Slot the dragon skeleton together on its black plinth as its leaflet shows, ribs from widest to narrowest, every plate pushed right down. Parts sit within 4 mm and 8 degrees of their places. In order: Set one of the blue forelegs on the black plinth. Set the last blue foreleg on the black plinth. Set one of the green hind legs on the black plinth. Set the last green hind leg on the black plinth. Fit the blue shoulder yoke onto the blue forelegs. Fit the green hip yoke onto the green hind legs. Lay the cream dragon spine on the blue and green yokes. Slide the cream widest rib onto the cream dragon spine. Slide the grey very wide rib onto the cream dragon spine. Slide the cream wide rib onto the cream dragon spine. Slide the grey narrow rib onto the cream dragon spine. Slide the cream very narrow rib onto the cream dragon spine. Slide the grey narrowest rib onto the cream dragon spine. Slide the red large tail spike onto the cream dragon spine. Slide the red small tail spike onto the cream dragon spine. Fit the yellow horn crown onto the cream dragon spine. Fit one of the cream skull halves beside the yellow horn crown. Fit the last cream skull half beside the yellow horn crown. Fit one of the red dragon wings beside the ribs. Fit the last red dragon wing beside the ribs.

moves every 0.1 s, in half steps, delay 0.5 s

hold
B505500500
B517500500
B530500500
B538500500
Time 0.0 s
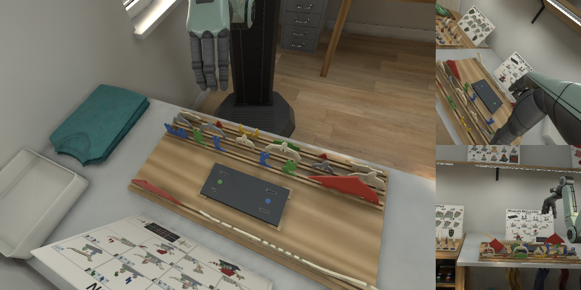C557 R492581357500600500490500400115t519487648i527625649m505626650r484626645e504594435

B539500500
B532500500
B517500500
hold
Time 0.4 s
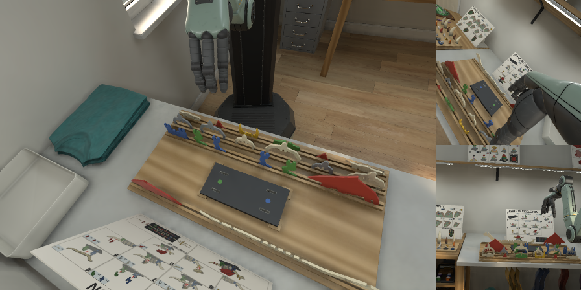C557 R492580353500600499490499400115t519487648i527625649m505626650r484626645e503594432

hold
hold
hold
hold
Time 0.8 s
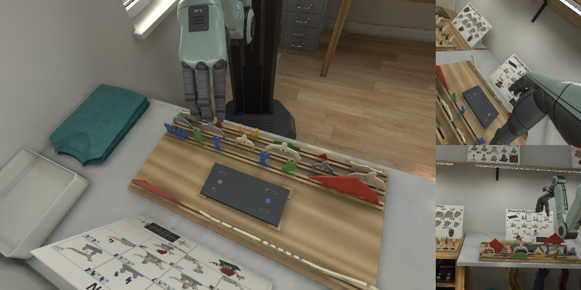C557 R490582336500600501490501400115t519487648i527625649m505626650r484626645e502594416

hold
Ri501500500m501500500r500488501
Ri502500500m502500500r500451492
Ri503500500m502500500r502430465
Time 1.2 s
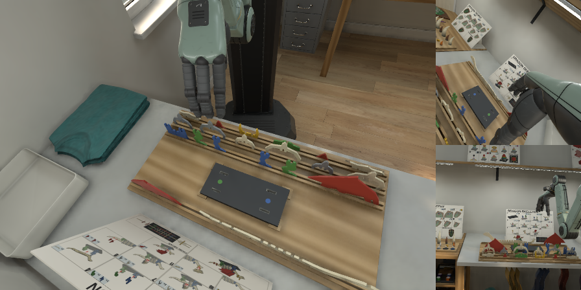C557 R490581338500600500490500400115t519487648i527625649m505626650r484626645e502594415

Rm502500500r503440438
Rr504472445
hold
Rr500500491
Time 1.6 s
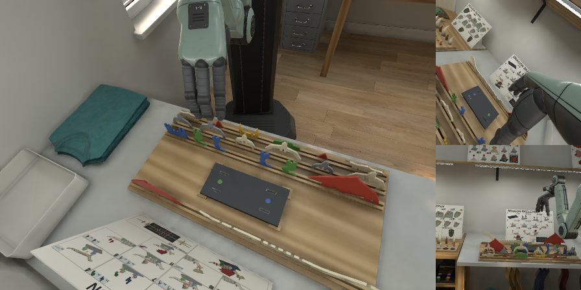C557 R490581337500600500490500400115t519487648i528625649m506626650r484618646e502594415

Rt500501500m500499500
R498502502
R494502504
R489510507500502500500
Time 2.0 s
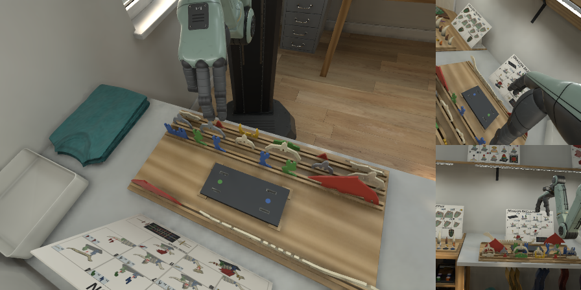C557 R490581337500600500490500400115t519487647i530625649m508626650r487548585e502594415

R489524511500504500500
R489534511500504500500
R489536509498504500500t500501501i500498501
R489536509498506500500t500508501i500494501m500496500
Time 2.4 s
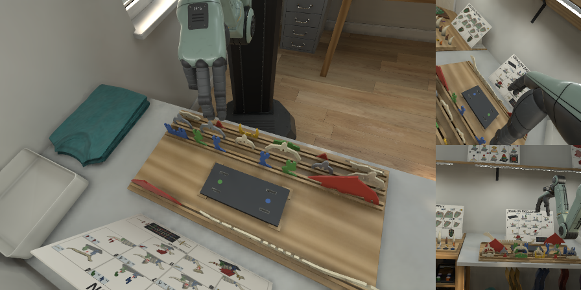C557 R490581337500600500490500400115t520488648i530625649m508625650r487548580e502594415

R489536509498508502500t500512501i500490501m500493500
R489536509498508502500i500489500m500490500
R491536507498510502500t500508500i500490499m500489500
R491536507498510500500t500505500i500490499m500489500
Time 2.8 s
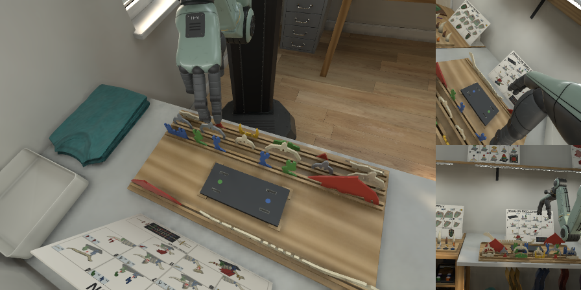C557 R487587339500600500488500401115t519488648i530625649m508625650r487548580e502596420

R493538508498512500500i500490500m500489500
R493538508498512502500t500501498i500490500m500489500
R493538508498512502500t500505499i500489500m500489500
R493538508498512502500t500508500i500489500m500489500
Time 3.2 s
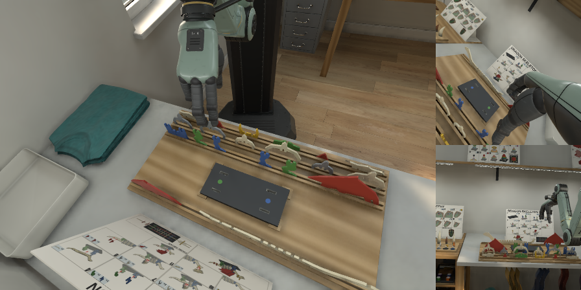C557 R485595341500600498482498402097t519499649i530613650m508616650r487548580e504600428

R493538508498512502500t500510500i501489500m500489500
R494536506498510500500t500511500i500489500m500489500
R494536506498510500500t500511500i500489500m500489500
R494538506498510502500t500511500i500489500m500489500
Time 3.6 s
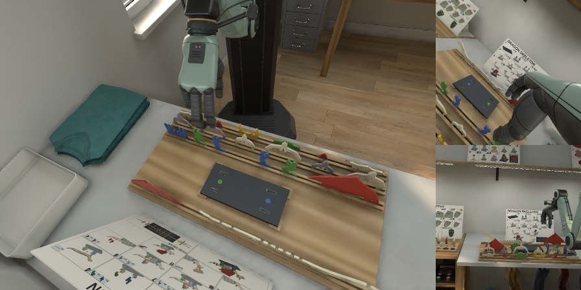C557 R483603343499600497473497404078t520504649i530600650m508602650r487548580e506603435

R496538504498508502500t500511500i500490500m500489500
R496538504498506500500t500511500i500496500m500495500
R496536504498506500500t500511500i500496500m500495500
R496538504498506502500t500511500i500498500m500497500
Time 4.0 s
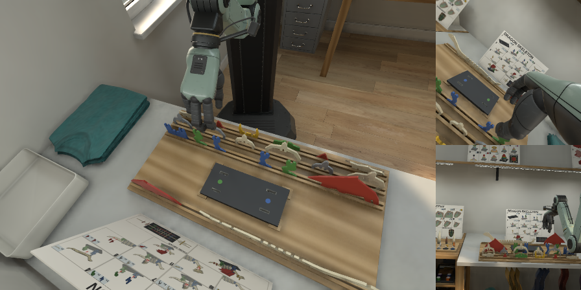C557 R482611344499600496465496406052t520516649i531586650m508588650r487548580e509605442

R498538504498506502500t500502499i500497499m500496499r500500499
R500538504t501510497i499493498m500492497r500500497
R498538502t500501500i500500501m500499500r500500499
R498534500t499501501i500502501m500502501r500500501
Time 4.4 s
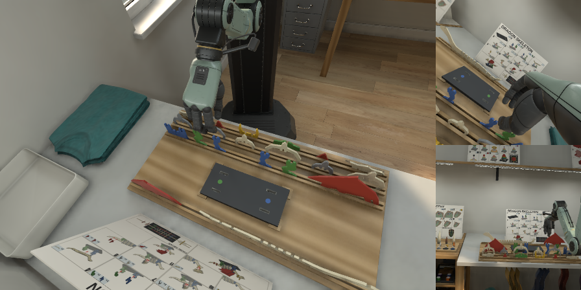C557 R480620345498600495459494409028t520529649i531576650m508577650r487548580e511606448

R500526500t499496501i500503500m500503501
R500514500t500507499i500497499m500497499r500500499
Rt500501500i500501500m500501500r499500500
Rr500500501
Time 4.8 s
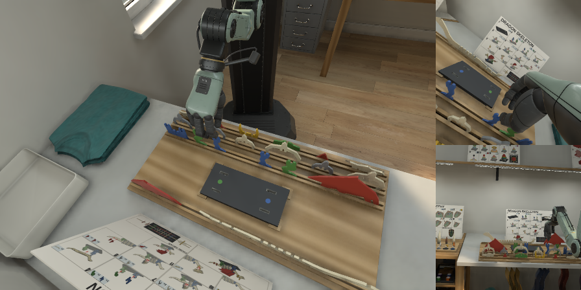C557 R480628345497600494457493410012t520539647i530570649m508570648r487548578e513607454

Rr500500501
hold
hold
R500506502
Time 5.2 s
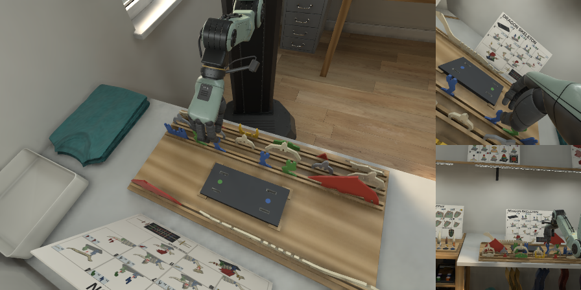C557 R480633345497600494457493410012t520540648i530571649m508571649r487548579e513607456

R500514502500502500500
R500522502
R502526502
R502528502
R500524500t500501500i500499500m500499500
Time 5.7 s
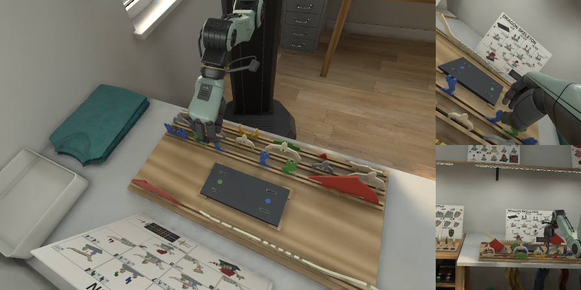C557 R480633345497600494457493410017t519538648i530574650m508574650r487548580e513607456

R500516500t500504500i500496500m500496500
R500510500
Rt500504500i500496500m500495500
Rt500504500i500496500m500495500
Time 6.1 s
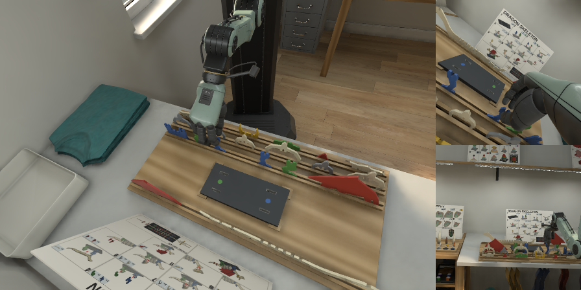C557 R480638346497600494456493411017t519538648i530574650m508574650r487548580e514607457

Ri500496500m500495500
Rt500503500i500495500m500495500
Rt500499500i500495500m500498500
Rt500501500i500498500
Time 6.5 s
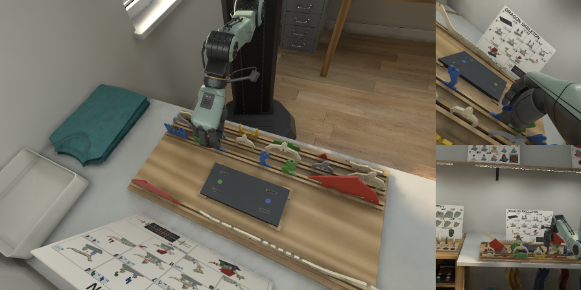C557 R480641346497600494456493411010t520542648i530570650m508571650r487548580e514607458

Rt501506498i500499499m500498499r500500499
Rt501512496i499498498m500496497r500500496
Rt501514496i499496498m500495497
R500490500t501512496i499495498r500500496
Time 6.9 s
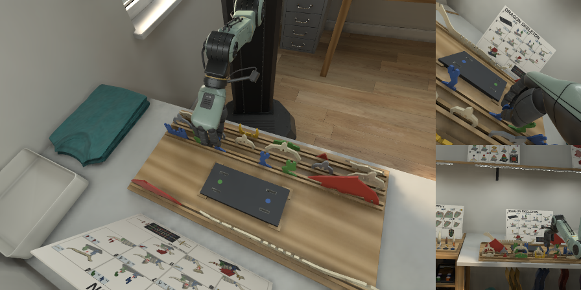C557 R480641346497600494456493411003t520544649i531566650m508566650r487548580e514607459

R500478500i499494498m499494498r500500497
R504462494r500500497
R509452485r500500497
R523452458r500501497
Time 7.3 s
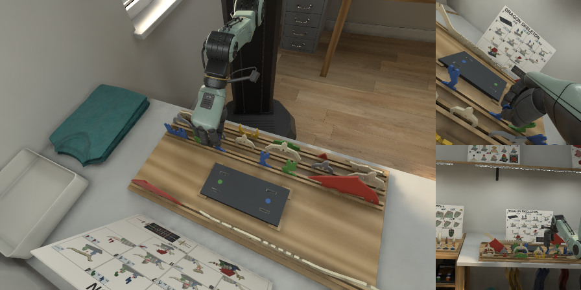C557 R480641346497600494456493411001t520545648i531566650m508565650r487548577e514607459

R537458433
R548470417r500501497
R553480410502500498500
R553488408
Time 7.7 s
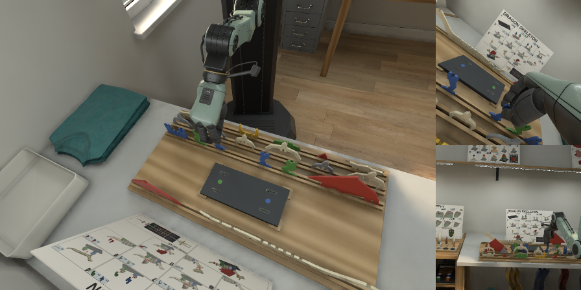C557 R480635345497600494456493411000t520546648i531565650m508565650r487548573e514607457

R553494410r500501498
R553502410500500500500
R553506410
R549512413500500500500
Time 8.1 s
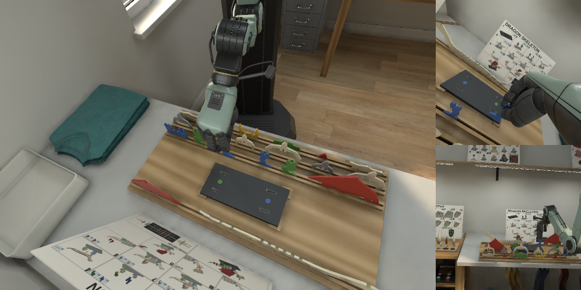C557 R489627330497600494456494411000t520546648i531565650m508565650r487550570e512605443

R546520421
R535528438
R523534458
R512530479
